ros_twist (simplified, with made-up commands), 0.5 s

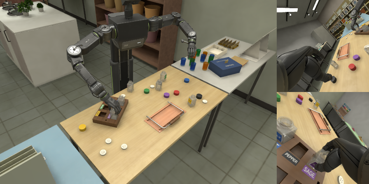R 528 -353 84, 0 0 -100, 67 74 0, 38, tips 12 12 105, 17 63 106, 3 63 106, -10 63 102, -23 57 92. L 398 361 252, 38 -32 -86, -66 56 -50, 54, tips 12 -6 104, 17 -72 105, 3 -73 106, -11 -73 102, -23 -75 92. Base. Camera 1406 -689 970, -68 40 -61, 49 87 2

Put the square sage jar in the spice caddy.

right_twist: {linear: {x: 0.001, y: -0.001, z: -0.019}, angular: {x: 0.00, y: 0.00, z: 0.00}}
right_gripper: {position: 0.044}
right_thumb: {thumb_x: 0.000, thumb_y: -0.038, thumb_z: 0.005}
right_index: {index_x: 0.000, index_y: 0.024, index_z: 0.003}
right_middle: {middle_x: -0.001, middle_y: 0.019, middle_z: 0.003}
right_ring: {ring_x: 0.000, ring_y: 0.009, ring_z: 0.000}
right_little: {little_x: 0.000, little_y: 0.006, little_z: 0.000}
left_twist: {linear: {x: 0.000, y: 0.000, z: 0.000}, angular: {x: 0.00, y: 0.00, z: 0.00}}
left_gripper: {position: 0.054}
left_thumb: {thumb_x: 0.000, thumb_y: 0.000, thumb_z: 0.000}
left_index: {index_x: 0.000, index_y: 0.000, index_z: 0.000}
left_middle: {middle_x: 0.000, middle_y: 0.000, middle_z: 0.000}
left_ring: {ring_x: 0.000, ring_y: 0.000, ring_z: 0.000}
left_little: {little_x: 0.000, little_y: 0.000, little_z: 0.000}
cmd_vel: {linear: {x: 0.000, y: 0.000}, angular: {z: 0.000}}
